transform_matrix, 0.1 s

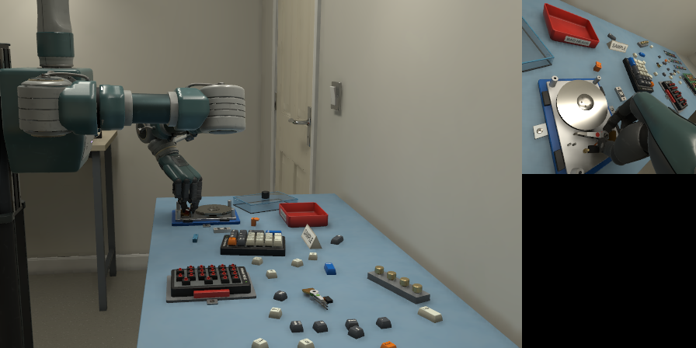R 331 95 882, 1 0 -100, 66 -75 1, 2, tips 16 34 124, 16 58 125, 7 44 67, -10 41 59, -21 41 54. Base. Camera 297 -1285 1246, 15 97 -20, 99 -15 1
matrix: 0.749 0.662 0.007 0.331 0.662 -0.749 -0.002 0.095 0.003 0.006 -1.000 0.882; gripper: 0.002; thumb: 0.016 0.034 0.124; index: 0.016 0.058 0.125; middle: 0.007 0.044 0.067; ring: -0.010 0.041 0.059; little: -0.021 0.041 0.054
base: 0.000 0.000 0.000

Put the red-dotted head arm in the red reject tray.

matrix: 0.749 0.663 0.007 0.331 0.663 -0.749 -0.004 0.095 0.002 0.007 -1.000 0.883; gripper: 0.000; thumb: 0.016 0.045 0.121; index: 0.018 0.049 0.122; middle: 0.007 0.044 0.064; ring: -0.010 0.041 0.057; little: -0.021 0.042 0.052
